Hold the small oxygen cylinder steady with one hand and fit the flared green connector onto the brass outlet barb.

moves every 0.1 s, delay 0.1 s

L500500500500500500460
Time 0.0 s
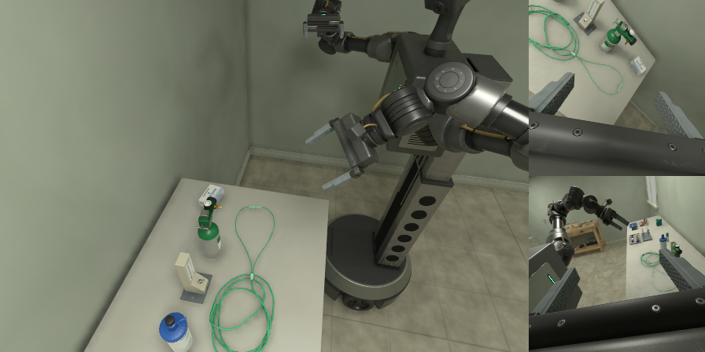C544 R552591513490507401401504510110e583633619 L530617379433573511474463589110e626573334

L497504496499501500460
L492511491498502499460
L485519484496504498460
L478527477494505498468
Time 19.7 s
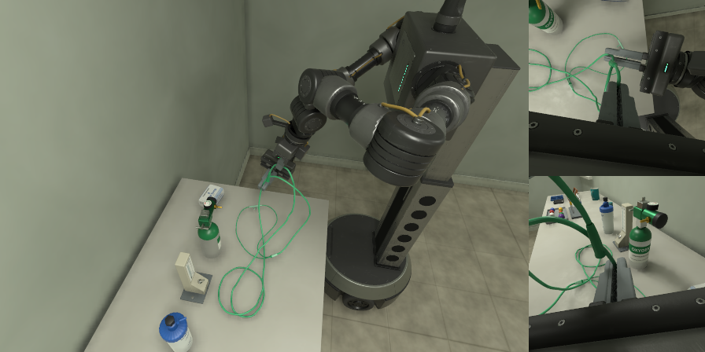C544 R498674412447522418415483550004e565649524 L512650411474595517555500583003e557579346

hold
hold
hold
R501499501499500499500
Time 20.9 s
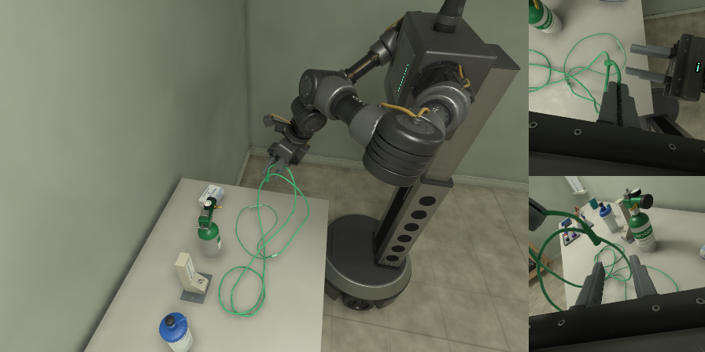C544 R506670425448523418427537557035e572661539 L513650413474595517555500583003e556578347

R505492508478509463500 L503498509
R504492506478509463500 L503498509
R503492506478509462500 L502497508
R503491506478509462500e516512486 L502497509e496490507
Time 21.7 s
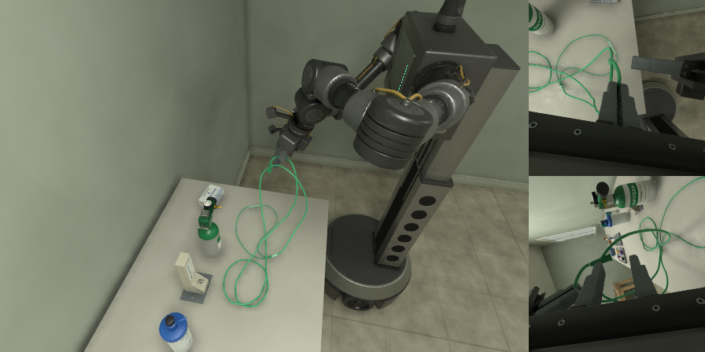C544 R510663431453525415521596517035e582670533 L515648420474595517555500583003e552572352

R503492506480510461500e498499502 L501499505
R504492506480509461500e499499499
R503492507481509461500e498499500
R504492506482509462500e498498499
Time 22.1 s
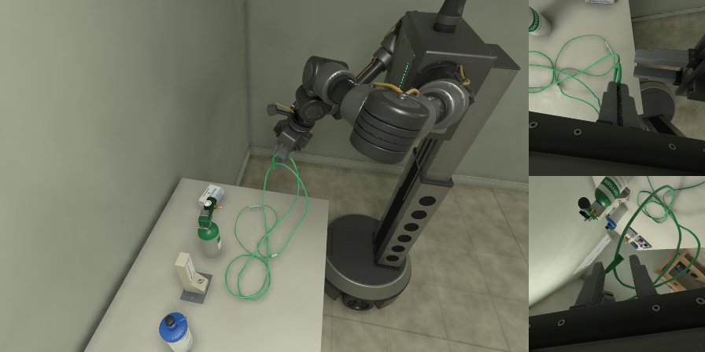C544 R511660433456527414570570487035e582669533 L515648422474595517555500583003e551572353

R503492506483509464500e496497502
R503493505484508467500e498498499
R502495504487506472500e498499499
R502496503490505478500e496498503
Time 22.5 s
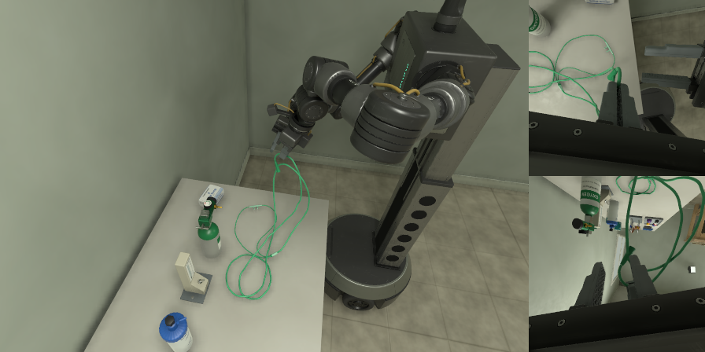C544 R512657436459528413591523465035e581669532 L515648422474595517555500583003e551572353

R502496502493504484500e496497504
R501497502495502490500e499499501
R501499501497501495500
hold
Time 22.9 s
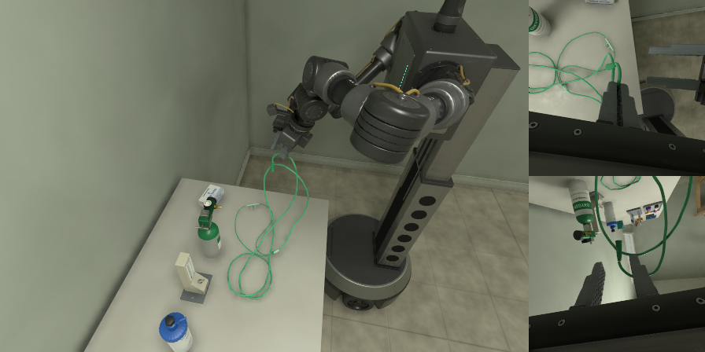C544 R513655437461527412592501460035e581668533 L515648422474595517555500583003e551572353

hold
hold
hold
hold
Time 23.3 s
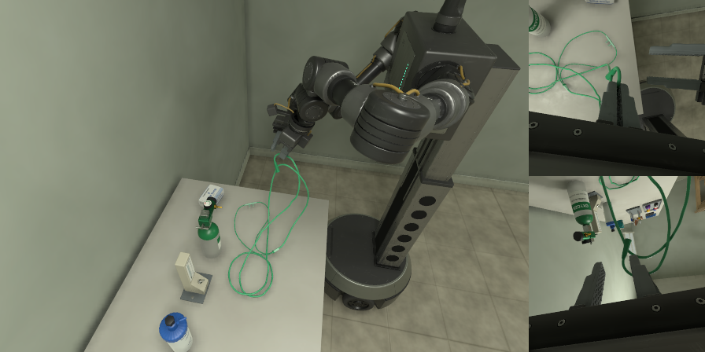C544 R513656436461527412591500459035e581669533 L515648422474595517555500583003e551572353

hold
hold
hold
hold
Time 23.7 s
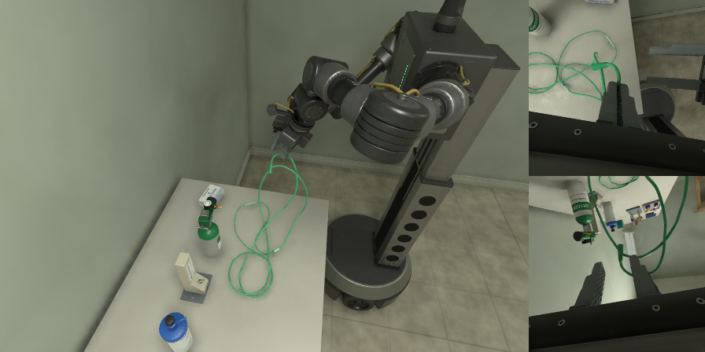C544 R513656436461527412591500459035e581669533 L515648422474595517555500583003e551572353

hold
hold
hold
hold
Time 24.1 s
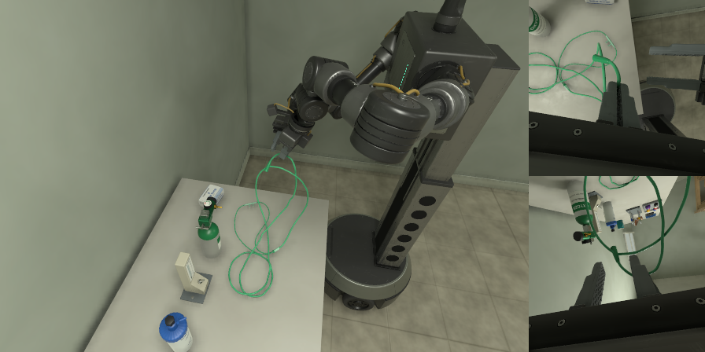C544 R513656436461527412591500459035e581669533 L515648422474595517555500583003e551572353

hold
hold
hold
hold
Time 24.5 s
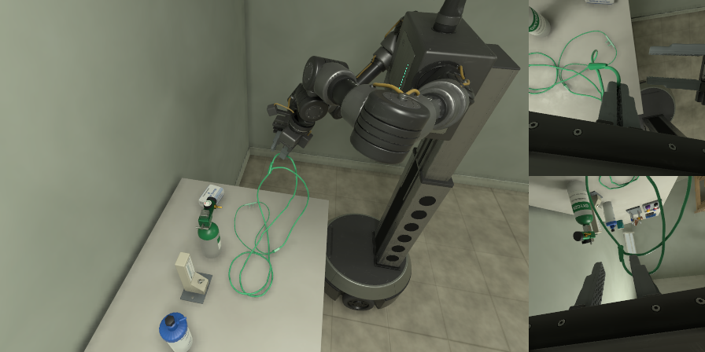C544 R513656436461527412591500459035e581669533 L515648422474595517555500583003e551572353

hold
hold
hold
hold
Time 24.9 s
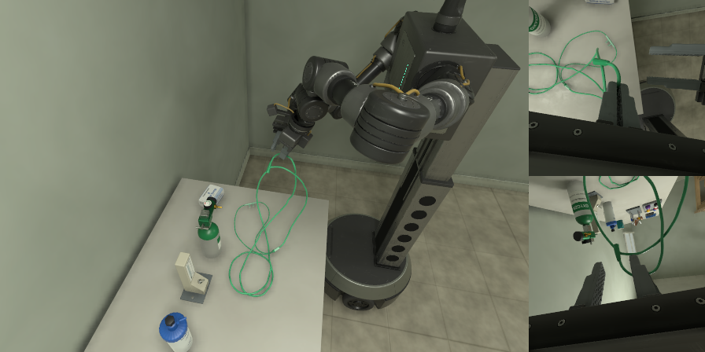C544 R513656436461527412591500459035e581669533 L515648422474595517555500583003e551572353

hold
hold
hold
hold
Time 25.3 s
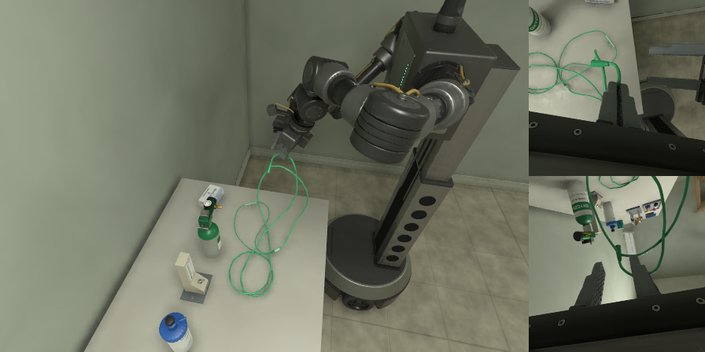C544 R513656436461527412591500459035e581669533 L515648422474595517555500583003e551572353

hold
hold
hold
hold
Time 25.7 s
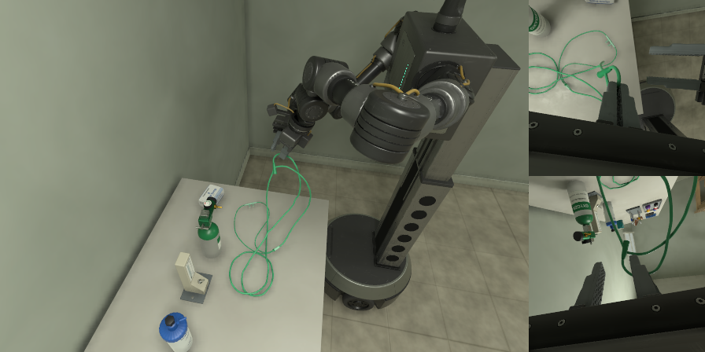C544 R513656436461527412591500459035e581669533 L515648422474595517555500583003e551572353

hold
hold
hold
hold
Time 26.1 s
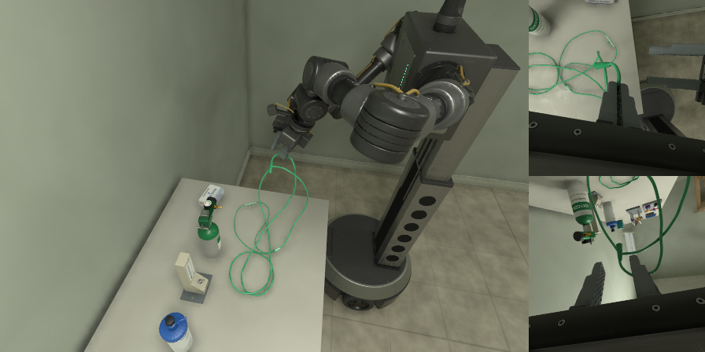C544 R513656436461527412591500459035e581669533 L515648422474595517555500583003e551572353

hold
hold
hold
hold
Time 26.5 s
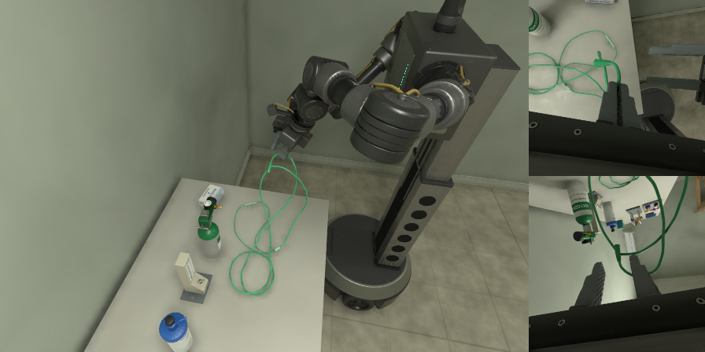C544 R513656436461527412591500459035e581669533 L515648422474595517555500583003e551572353

hold
hold
hold
hold
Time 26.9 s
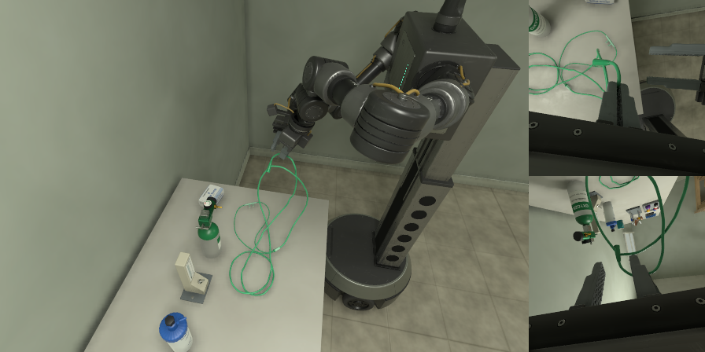C544 R513656436461527412591500459035e581669533 L515648422474595517555500583003e551572353

hold
hold
hold
hold
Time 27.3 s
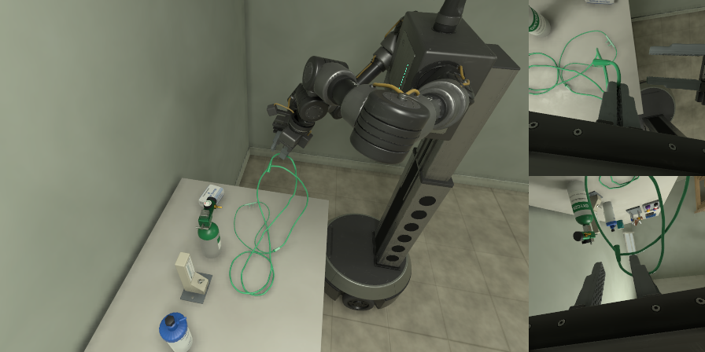C544 R513656436461527412591500459035e581669533 L515648422474595517555500583003e551572353

hold
hold
hold
hold
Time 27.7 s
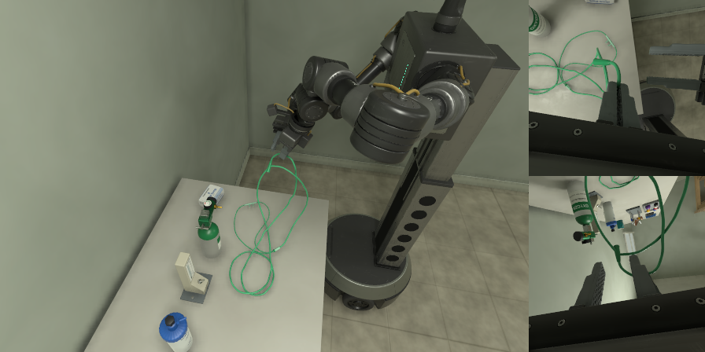C544 R513656436461527412591500459035e581669533 L515648422474595517555500583003e551572353

hold
hold
Re497498504
Re490493515
